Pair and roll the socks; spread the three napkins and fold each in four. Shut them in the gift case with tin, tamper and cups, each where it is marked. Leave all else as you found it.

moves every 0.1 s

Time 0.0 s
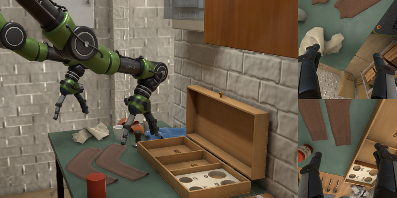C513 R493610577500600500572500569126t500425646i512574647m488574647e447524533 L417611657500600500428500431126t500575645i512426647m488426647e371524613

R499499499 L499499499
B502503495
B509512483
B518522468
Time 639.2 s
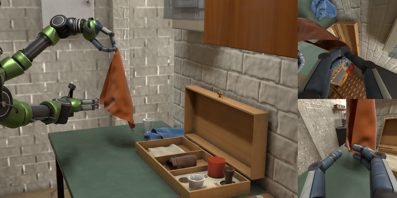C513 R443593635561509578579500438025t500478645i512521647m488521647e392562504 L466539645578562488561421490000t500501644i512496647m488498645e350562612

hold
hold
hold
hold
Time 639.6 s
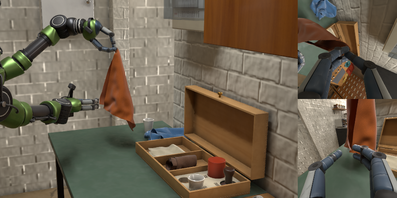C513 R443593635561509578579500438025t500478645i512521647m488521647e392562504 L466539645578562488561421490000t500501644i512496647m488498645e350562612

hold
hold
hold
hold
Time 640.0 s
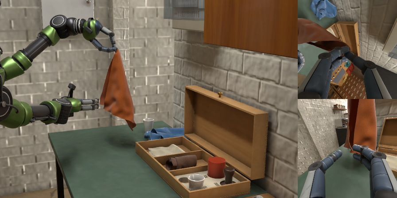C513 R443593635561509578579500438025t500478645i512521647m488521647e392562504 L466539645578562488561421490000t500501644i512496647m488498645e350562612

hold
hold
hold
hold
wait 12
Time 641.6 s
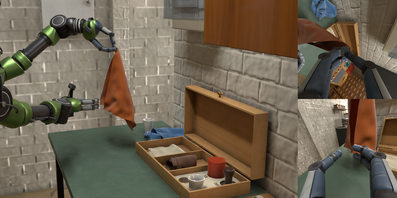C513 R443593635561509578579500438025t500478645i512521647m488521647e392562504 L466539645578562488561421490000t500501644i512496647m488498645e350562612

hold
hold
hold
hold
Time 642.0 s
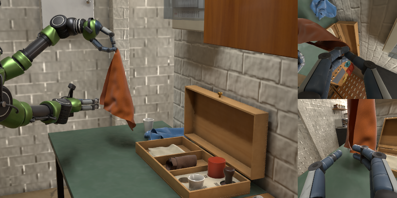C513 R443593635561509578579500438025t500478645i512521647m488521647e392562504 L466539645578562488561421490000t500501644i512496647m488498645e350562612

hold
hold
hold
hold
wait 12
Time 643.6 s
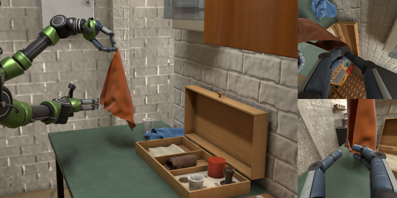C513 R443593635561509578579500438025t500478645i512521647m488521647e392562504 L466539645578562488561421490000t500501644i512496647m488498645e350562612

hold
hold
hold
hold
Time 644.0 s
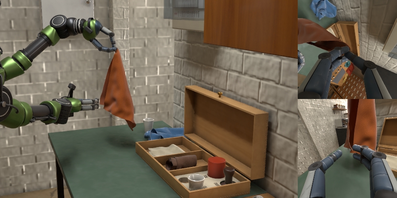C513 R443593635561509578579500438025t500478645i512521647m488521647e392562504 L466539645578562488561421490000t500501644i512496647m488498645e350562612

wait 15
R501499502
R503500505
R506500508
R508500511
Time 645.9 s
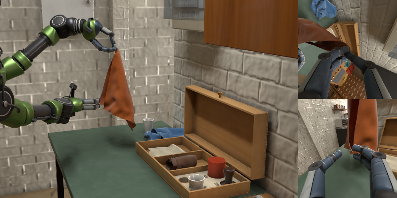C513 R445593637561509578579500438025t500478645i512521647m488521647e393562506 L466539645578562488561421490000t500501644i512496647m488498645e350562612

R509501512
R509501513
R509501513
R509500513
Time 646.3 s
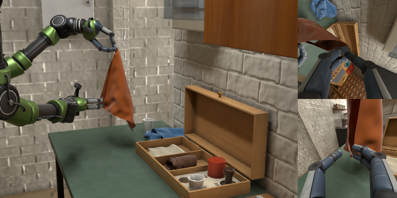C513 R448594641561509578579500438025t500478645i512521647m488521647e395562511 L466539645578562488561421490000t500501644i512496647m488498645e350562612

R508500511
R506500508
R503500505
R501500502
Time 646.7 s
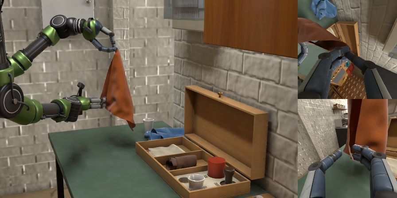C513 R450594644561509578579500438025t500478645i512521647m488521647e396562515 L466539645578562488561421490000t500501644i512496647m488498645e350562612

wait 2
Ri500499500m500499500
R500499498t500504500i500495500m500495500
R501499498
R502499497t500504500i500495500m500495500
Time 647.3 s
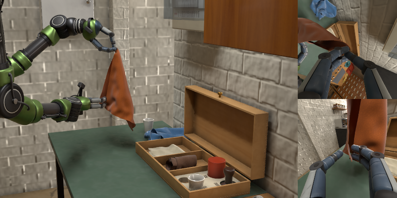C513 R451594644561509578579500438018t500481645i512517647m488517647e396562515 L466539645578562487561421490000t500501644i512496647m488498645e350562612

Rt500504500i500495500m500495500
R501500497t500504500i500495500m500495500
R501500497t500504500i500495500m500495500
Rt500504500i500495500m500495500
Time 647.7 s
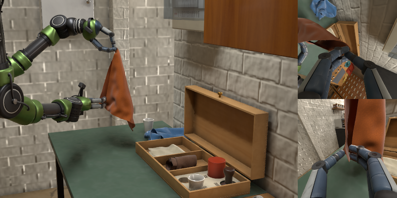C513 R452594643561509578579500438009t500486645i512511647m488511647e396562514 L466539645578562487561421490000t500501644i512496647m488498645e350562612

R501499498t500504500i500495500m500495500
R501499498t500504500i500495500m500495500
R502499498t500504500i500495500m500494500
Rt500504500i500495500m500494500
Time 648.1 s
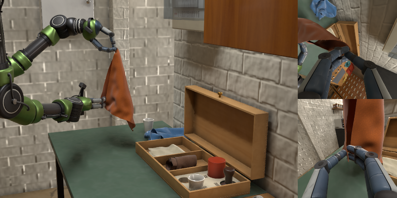C513 R452594643561509578579500438000t500490645i512506647m488506647e396562514 L466539645578562488561421490000t500501644i512496647m488498645e350562612

Rt500504500i500495500m500494500
Rt500505500i500495499
Rt500505500i500496500m500496499
Rt500506499
Rt500510495i500491496m500489495
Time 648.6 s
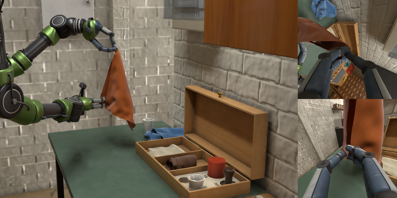C513 R452594643561509578579500438000t500493647i512504648m488504648e396562514 L466539645578562487561421490000t500501644i512496647m488498645e350562612

Rt500519489i500484491m500483491
Rt500526484i500478487m500477487
Rt500525485i500479488
Ri500480489
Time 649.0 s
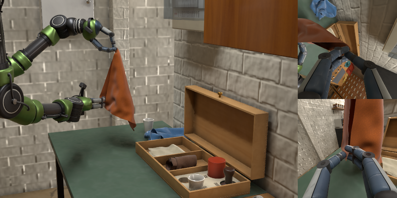C513 R452594643561509578579500438000t500495645i512502647m488501647e396562514 L466539645578562487561421490000t500501644i512496647m488498645e350562612

Rm500480489
hold
hold
hold
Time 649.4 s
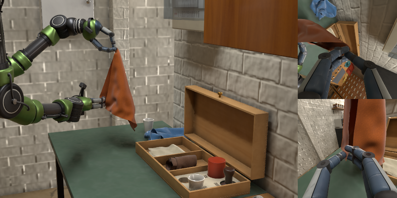C513 R452594643561509578579500438000t500495645i512502647m488501647e396562514 L466539645578562487561421490000t500501644i512496647m488498645e350562612

hold
hold
hold
hold
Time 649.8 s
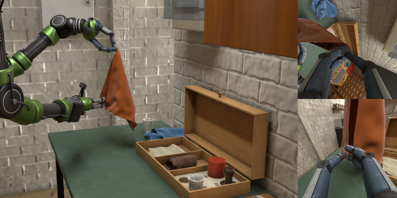C513 R452594643561509578579500438000t500495645i512502647m488501647e396562514 L466539645578562488561421490000t500501644i512496647m488498645e350562612

hold
hold
hold
hold
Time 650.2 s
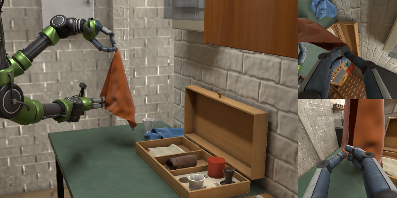C513 R452594643561509578579500438000t500495645i512502647m488501647e396562514 L466539645578562488561421490000t500501644i512496647m488498645e350562612

hold
hold
hold
hold
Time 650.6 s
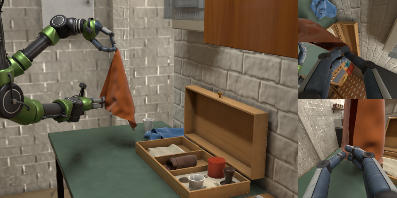C513 R452594643561509578579500438000t500495645i512502647m488501647e396562514 L466539645578562487561421490000t500501644i512496647m488498645e350562612

hold
hold
hold
hold
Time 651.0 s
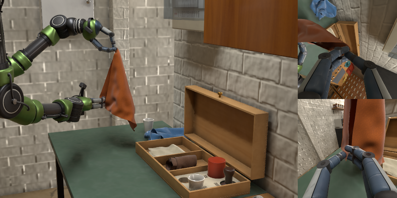C513 R452594643561509578579500438000t500495645i512502647m488501647e396562514 L466539645578562487561421490000t500501644i512496647m488498645e350562612

hold
hold
hold
hold
hold
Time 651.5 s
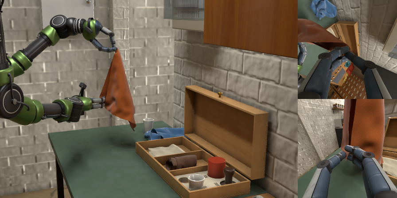C513 R452594643561509578579500438000t500495645i512502647m488501647e396562514 L466539645578562487561421490000t500501644i512496647m488498645e350562612

hold
hold
hold
hold
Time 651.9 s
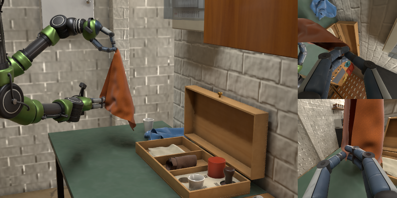C513 R452594643561509578579500438000t500495645i512502647m488501647e396562514 L466539645578562487561421490000t500501644i512496647m488498645e350562612

hold
hold
hold
hold
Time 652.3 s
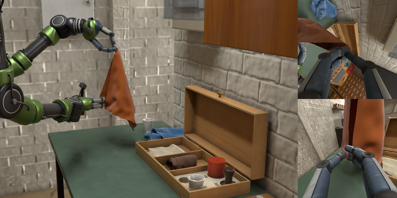C513 R452594643561509578579500438000t500495645i512502647m488501647e396562514 L466539645578562487561421490000t500501644i512496647m488498645e350562612

hold
R500499497499500499500 L499500501
R501499494498501499500 L499500503501500500500
R502498490497501498500 L499500505
